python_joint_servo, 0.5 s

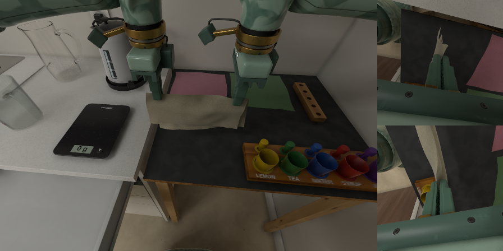R joints 120 32 -95 106 -108 112 -47, 446 -114 1086, 1 -1 -100, 100 -9 1, 3. L joints 117 24 -92 98 -111 114 121, 463 76 1088, 1 1 -100, 100 -10 1, 2. Torso joints 303. Base. Head 0 50. Camera 157 0 1334, 64 0 -77, 0 -100 0
right.servo_j([2.086, 0.555, -1.654, 1.855, -1.894, 1.949, -0.820])
right.gripper.move(0.003)
left.servo_j([2.035, 0.423, -1.604, 1.715, -1.941, 1.993, 2.109])
left.gripper.move(0.002)
torso.move(0.303)
base.move(0.000, 0.000, 0.000)
head.move(0.002, 0.873)

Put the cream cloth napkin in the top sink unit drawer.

right.servo_j([2.086, 0.554, -1.653, 1.857, -1.894, 1.949, -0.818])
right.gripper.move(0.005)
left.servo_j([2.033, 0.430, -1.599, 1.719, -1.938, 1.990, 2.108])
left.gripper.move(0.004)
base.move(-0.003, 0.002, 0.098)
head.move(0.003, 0.874)
